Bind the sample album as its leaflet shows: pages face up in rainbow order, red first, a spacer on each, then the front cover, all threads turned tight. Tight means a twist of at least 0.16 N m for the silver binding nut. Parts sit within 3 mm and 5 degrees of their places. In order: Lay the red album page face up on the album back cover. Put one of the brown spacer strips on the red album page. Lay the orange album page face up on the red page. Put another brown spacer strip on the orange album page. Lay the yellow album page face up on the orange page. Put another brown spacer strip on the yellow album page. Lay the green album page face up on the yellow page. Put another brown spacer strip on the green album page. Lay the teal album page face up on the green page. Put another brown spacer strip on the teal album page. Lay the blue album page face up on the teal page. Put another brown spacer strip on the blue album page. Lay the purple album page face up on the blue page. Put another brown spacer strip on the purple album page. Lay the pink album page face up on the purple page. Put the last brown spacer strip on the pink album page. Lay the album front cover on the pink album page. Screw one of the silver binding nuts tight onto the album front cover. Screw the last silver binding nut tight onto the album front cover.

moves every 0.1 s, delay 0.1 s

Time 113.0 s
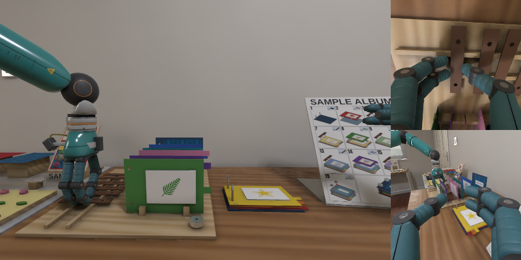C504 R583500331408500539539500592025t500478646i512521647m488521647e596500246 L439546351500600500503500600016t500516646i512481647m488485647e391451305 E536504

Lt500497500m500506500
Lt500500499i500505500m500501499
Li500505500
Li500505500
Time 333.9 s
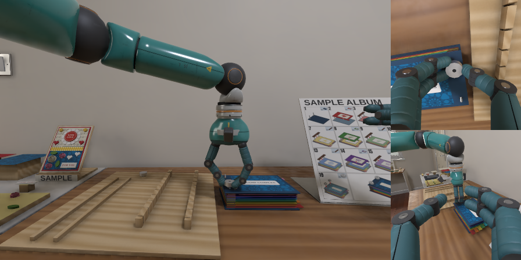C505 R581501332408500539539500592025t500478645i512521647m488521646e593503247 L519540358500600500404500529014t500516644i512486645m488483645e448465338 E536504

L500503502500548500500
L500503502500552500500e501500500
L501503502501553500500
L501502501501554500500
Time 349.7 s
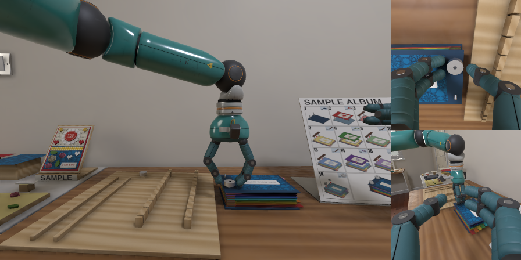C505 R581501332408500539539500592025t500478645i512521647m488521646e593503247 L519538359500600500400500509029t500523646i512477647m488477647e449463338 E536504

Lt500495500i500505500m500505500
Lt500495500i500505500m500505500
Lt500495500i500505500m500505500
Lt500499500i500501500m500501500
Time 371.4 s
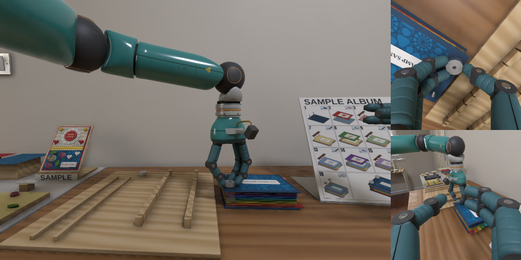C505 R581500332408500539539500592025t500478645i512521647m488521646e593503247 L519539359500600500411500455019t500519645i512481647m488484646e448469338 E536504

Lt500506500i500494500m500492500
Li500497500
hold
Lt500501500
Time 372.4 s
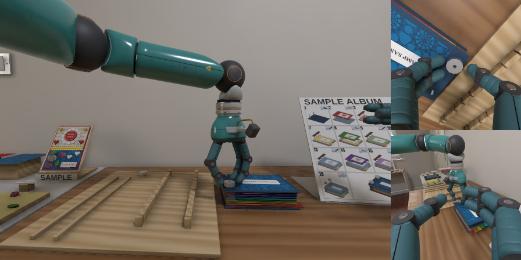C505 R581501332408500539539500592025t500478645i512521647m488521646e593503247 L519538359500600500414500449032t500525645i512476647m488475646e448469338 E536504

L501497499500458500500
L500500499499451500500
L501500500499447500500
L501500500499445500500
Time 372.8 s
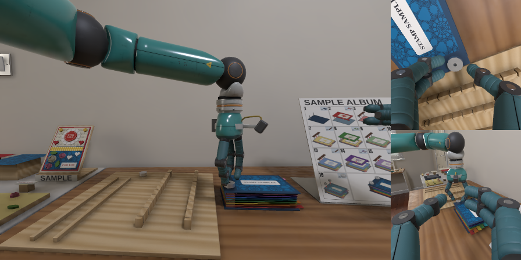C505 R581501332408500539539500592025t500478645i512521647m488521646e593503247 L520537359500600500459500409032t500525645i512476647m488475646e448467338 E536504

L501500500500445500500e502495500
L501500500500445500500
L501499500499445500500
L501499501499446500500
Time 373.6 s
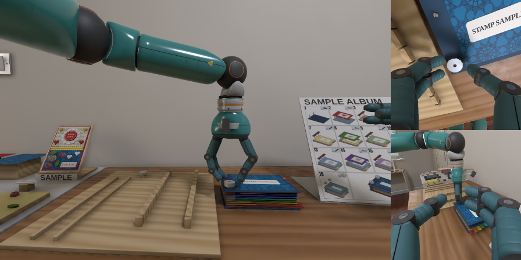C505 R581501332408500539539500592025t500478645i512521647m488521646e593503247 L520536359500600500594500467032t500525645i512476647m488475646e449465338 E536504

L500500501499445501500
L500502500499446501500
L500500501500445500500
L499500501500445500500
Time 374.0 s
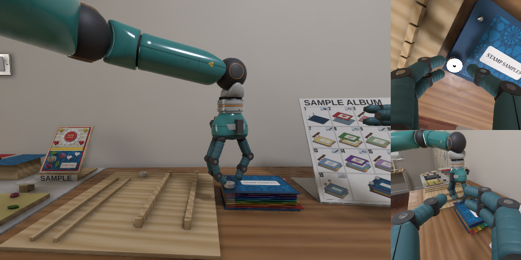C505 R581501332408500539539500592025t500478645i512521647m488521646e593503247 L520537359500600500583500556032t500525645i512476647m488475646e449464338 E536504

L499500501499446500500
L499500500499446500500e501496500
L499500500500445500500
L499499500500445500500
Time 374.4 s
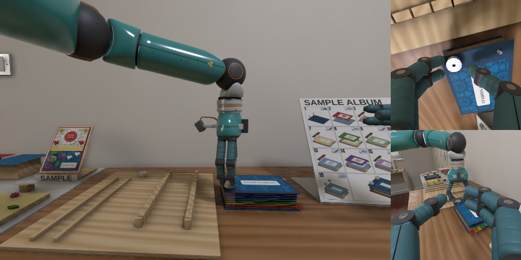C505 R581501332408500539539500592025t500478645i512521647m488521646e593503247 L520537360500600500516500599032t500525645i512476647m488475646e449463338 E536504

L499500500499448500500
L500502500499454500500
L500504500499463501500e501497499
L500505500500473500500
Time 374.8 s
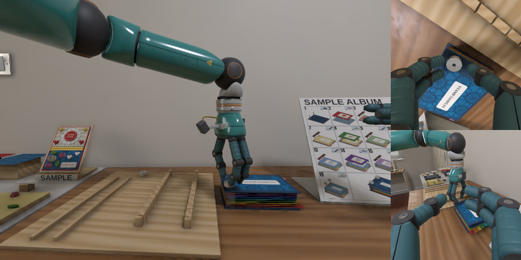C505 R581501332408500539539500592025t500478645i512521647m488521646e593503247 L520537360500600500451500587032t500525645i512476647m488475646e449462338 E536504

L500504499500483500500
L499503499
hold
hold
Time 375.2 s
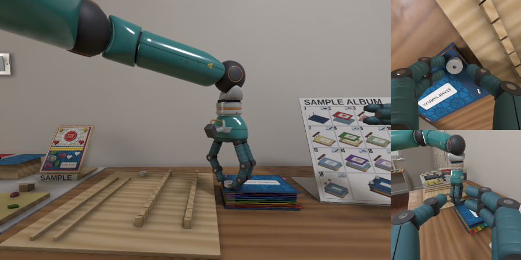C505 R581501332408500539539500592025t500478645i512521647m488521646e593503247 L519539360500600500429500570032t500525645i512476647m488475646e450462338 E536504

L500500500500500500500
Lt500496500i500506499m500504500
hold
Lt500496500i500505500m500504500
Lt500496500i500504500m500504500
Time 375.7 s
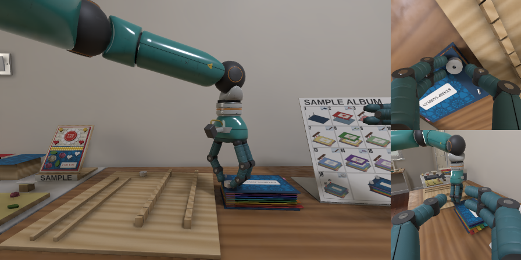C505 R581501332408500539539500592025t500478645i512521647m488521646e593503247 L519539360500600500429500570024t500521645i512481646m488479646e450462338 E536504

Lt500496500i500504500m500504500
Lt500496500i500499500m500504500
L500500500t500496500i500499500m500504500
Lt500501500m500504500
Lt500500501m500499500
Lt500489496i500509497m500507497
Lt500478490i500517494m500516494
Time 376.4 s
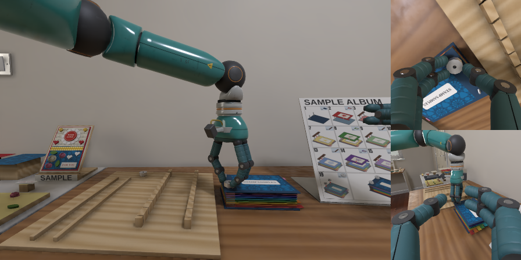C505 R581501332408500539539500592025t500478645i512521647m488521646e593503247 L519538359500600500429500570018t500518646i512481647m488483647e450462338 E536504

Lt500472484i500522490m500522490
Lt500480489i500516493m500515493
Lm500515493
L500503500500504500500t500482490i500516493
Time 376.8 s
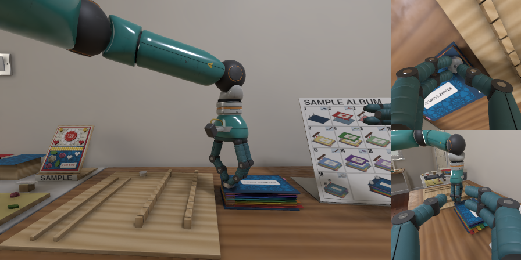C505 R581501332408500539539500592025t500478645i512521647m488521646e593503247 L520538360500600500429500570006t500510643i512486645m488488645e450462338 E536504

L500505500500512500500t500481489m500516493
L500506500500524500500t500480489i500517493
L500506500500540500500t500480488m500517492
L500506501500550501500
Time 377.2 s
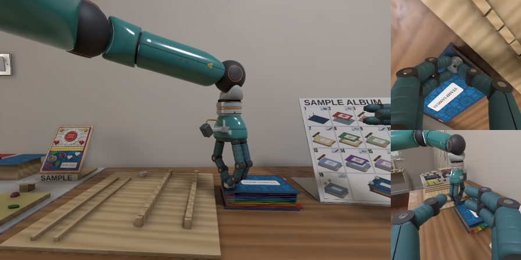C505 R581501332408500539539500592025t500478645i512521647m488521646e593503248 L520538360501600500450500587006t500510643i512486645m488488645e450463338 E536504

L500506501501553501500
L500506501501553500500e500501500
L500506501500553500500
L501506501501553500500
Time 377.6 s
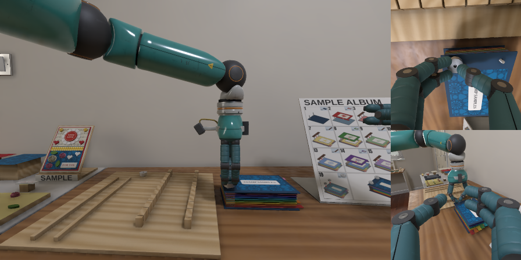C505 R581501332408500539539500592025t500478645i512521647m488521646e593503248 L520538360500600500526500596006t500510643i512486645m488488645e450463338 E536504

L501506501501553500500
L501506501501554500500
L501506501501553500500
L501506501501553499500
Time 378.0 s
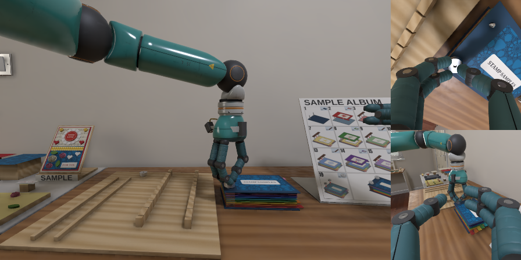C505 R581501332408500539539500592025t500478645i512521647m488521646e593503248 L520538359500600500587501549006t500510643i512486645m488488645e450465338 E536504

L501506500501554499500
L501505501501549499500e499500500
L501505501500540500500
L501505501500527500500
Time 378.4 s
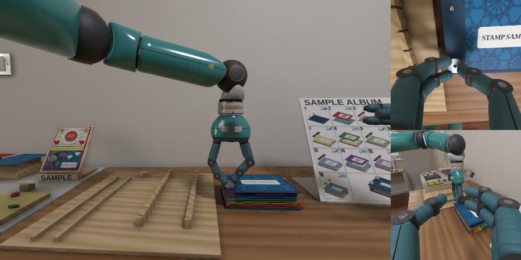C505 R581501332408500539539500592025t500478645i512521647m488521646e593503248 L520538359500600500597500477006t500510643i512486645m488488645e449465338 E536504

L501505501500513499500
hold
hold
L501506501500507499500
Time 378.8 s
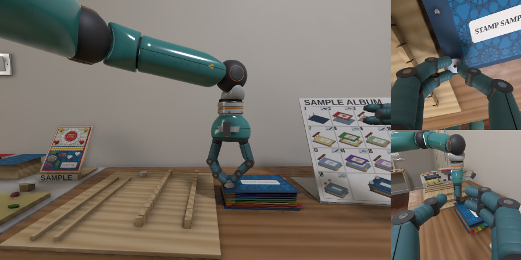C505 R581501332408500539539500592025t500478645i512521647m488521646e593503248 L520538359500600500592500461006t500510643i512486645m488488645e449466338 E536504

L501507500500515499500
L501507500500523500500
L501507500500527500500
L501507500500518500500
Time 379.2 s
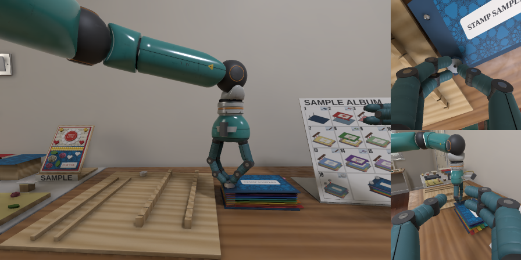C505 R581501332408500539539500592025t500478645i512521647m488521646e593503248 L520538359500600500579500439006t500510643i512486645m488488645e449466338 E536504

L501507500500507499500
hold
hold
L501507500499521500500
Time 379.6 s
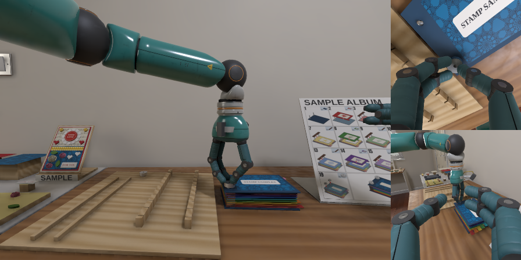C505 R581501332408500539539500592025t500478645i512521647m488521646e593503248 L520538359500600500572500431006t500510643i512486645m488488645e449466338 E536504

L501507500500538500500
L501507500500528500500
hold
hold
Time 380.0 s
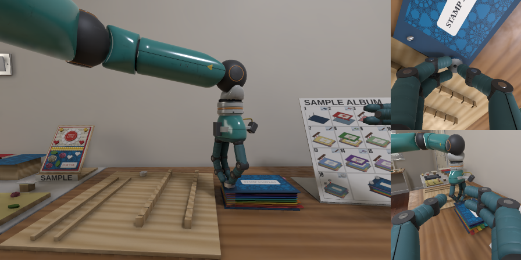C505 R581501332408500539539500592025t500478645i512521647m488521646e593503248 L520538359500600500543500410006t500510643i512486645m488488645e449467338 E536504

hold
L501507500500521500500
L500507500500538500500
L501507500500528500500
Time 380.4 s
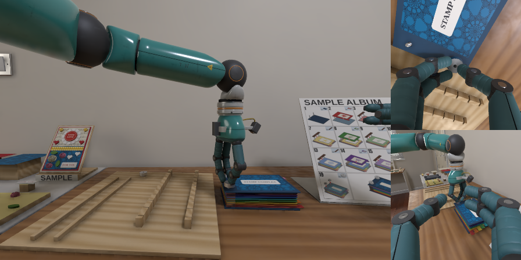C505 R581501332408500539539500592025t500478645i512521647m488521646e593503248 L520538359500600500516500401006t500510643i512486645m488488645e449467338 E536504

L501507499499511500500
hold
hold
L500507499500520500500e501500500
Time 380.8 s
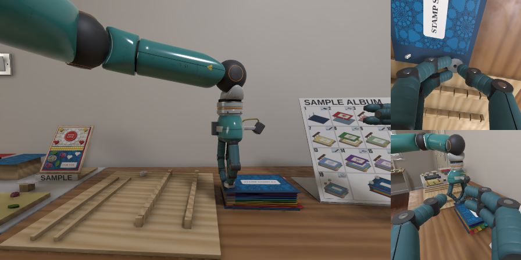C505 R581501332408500539539500592025t500478645i512521647m488521646e593503248 L520538359500600500507500400006t500511643i512486645m488488645e448468338 E536504

L500507499500538500500
L500507499499529500500
hold
hold
